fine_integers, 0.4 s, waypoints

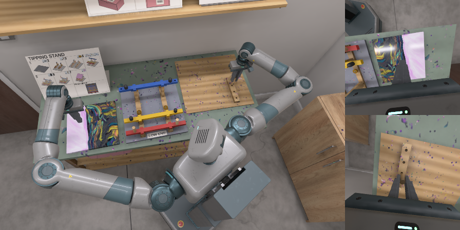R 352 -583 99, 0 0 -100, 46 89 0, 16. L 659 334 184, 0 0 -100, 46 89 0, 0. Base. Camera -43 283 1228, 35 -30 -89, -63 -77 1
35155,-58296,9939,7390,30519,-28,1648,65936,33355,18411,-7387,-30527,3,0,0,0,0

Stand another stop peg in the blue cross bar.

42148,-45869,17724,7398,30546,-51,0,65928,33396,18381,-7386,-30528,17,43,-1,0,0
